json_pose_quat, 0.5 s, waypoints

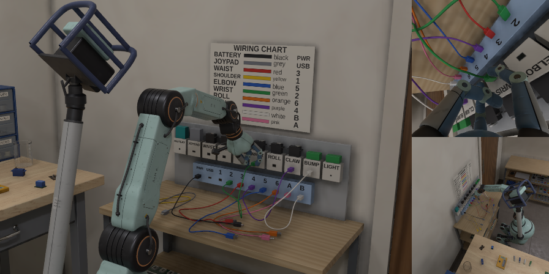R 604 -38 167, 55 -15 -82, 84 9 54, 33, tips 0 28 103, 20 11 146, -20 11 147. Base. Camera -942 -800 652, 83 51 -22, 53 -85 1
{"arm": {"position": [0.604, -0.038, 0.167], "rotation": [0.260, 0.661, 0.689, 0.142], "gripper": 0.033, "thumb": [0.000, 0.028, 0.103], "index": [0.020, 0.011, 0.146], "middle": [-0.020, 0.011, 0.147]}, "base": [0.000, 0.000, 0.000]}

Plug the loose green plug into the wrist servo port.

{"arm": {"rotation": [0.167, 0.691, 0.670, 0.215]}}
